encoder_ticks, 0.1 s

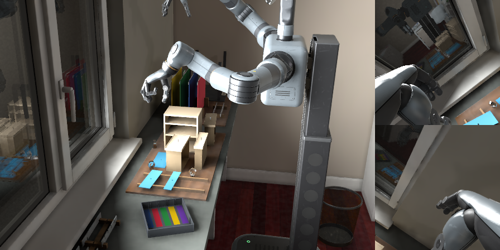R joints 88 80 -41 107 88 -98 47, 553 -248 648, 0 0 -100, 100 0 0, 96, tips 17 -13 122, 29 106 123, 6 107 125, -18 107 121. L joints 42 87 -36 134 62 -72 61, 535 232 386, 0 0 -100, -100 2 0, 42, tips 17 -16 124, 26 -75 125, 6 -75 125, -13 -40 67. Torso joints 720. Base. Camera 99 1905 967, 17 -91 -37, -98 -18 1
3049,2961,1582,3262,3049,934,2584,96,17,-13,122,29,106,123,6,107,125,-18,107,121,2529,3035,1643,3573,2758,1228,2744,42,17,-16,124,26,-75,125,6,-75,125,-13,-40,67,720,0,0,2048

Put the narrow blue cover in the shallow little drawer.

3049,2961,1582,3262,3048,934,2584,96,17,-13,122,29,106,124,6,107,125,-18,107,121,2446,3033,1605,3597,2650,1288,2779,34,17,-18,124,26,-73,125,6,-73,125,-13,-41,67,720,0,0,2048
